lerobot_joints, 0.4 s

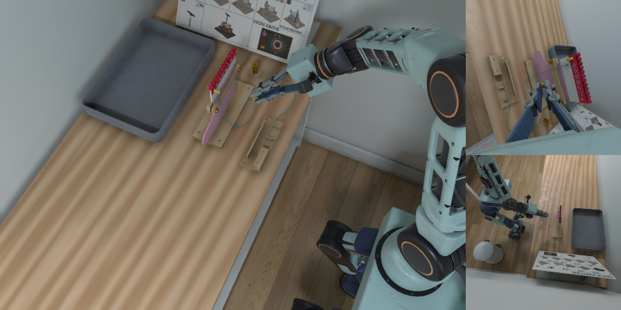R joints 31 16 -18 122 72 50 -17, 486 -220 942, 68 24 -69, 71 1 71, 8. Torso joints 254. Base. Camera 262 346 1825, 22 -39 -89, -90 -44 -3
{"j1.pos": 31.1, "j2.pos": 15.9, "j3.pos": -18.3, "j4.pos": 121.7, "j5.pos": 72.1, "j6.pos": 50.1, "j7.pos": -17.5, "grip.pos": 6, "t1.pos": 253.5, "forward.pos": 0.0, "left.pos": 0.0, "turn_left.pos": 0.0}

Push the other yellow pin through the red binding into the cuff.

{"j1.pos": 38.1, "j2.pos": 20.3, "j3.pos": -15.8, "j4.pos": 127.0, "j5.pos": 96.9, "j6.pos": 58.4, "j7.pos": -44.5, "grip.pos": 0, "t1.pos": 253.5, "forward.pos": 0.1, "left.pos": -0.1, "turn_left.pos": 0.0}
